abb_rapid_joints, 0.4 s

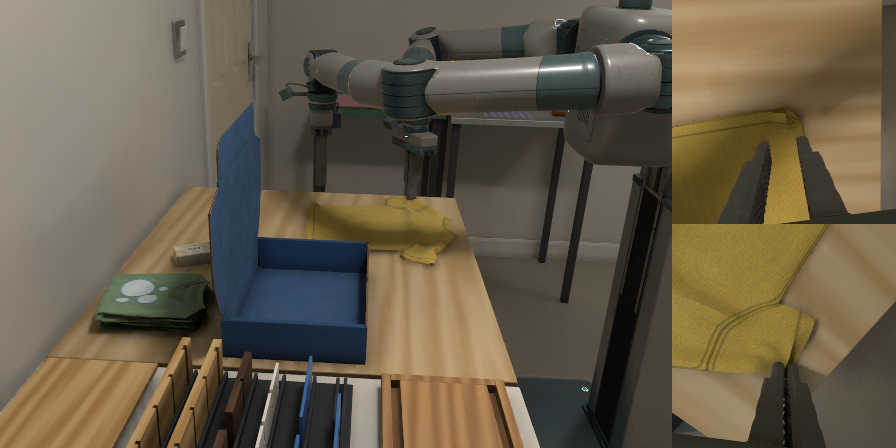R joints 83 42 -102 128 -105 80 -123, 458 -177 19, 0 0 -100, 51 -86 0, 3. L joints 84 0 -88 64 84 -90 67, 678 -80 85, 0 0 -100, 5 -100 0, 28. Torso joints 698. Base. Camera 581 1382 557, 4 -93 -37, -100 -5 3
T_ROB_R: MoveAbsJ [82.7,42.3,-101.7,127.8,-105.1,80.4,-123.3], vmax, fine, tool0;
T_ROB_R: g_MoveTo 2.7;
T_ROB_L: MoveAbsJ [84.3,0.3,-87.5,64.3,83.8,-89.7,67.0], vmax, fine, tool0;
T_ROB_L: g_MoveTo 28.0;
Set_torso [698.1];
Set_base [0.0,0.0,0.0];

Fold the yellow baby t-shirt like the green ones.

T_ROB_R: g_MoveTo 3.8;
T_ROB_L: MoveAbsJ [81.7,-1.5,-88.5,61.5,81.7,-87.5,67.4], vmax, fine, tool0;
T_ROB_L: g_MoveTo 25.5;
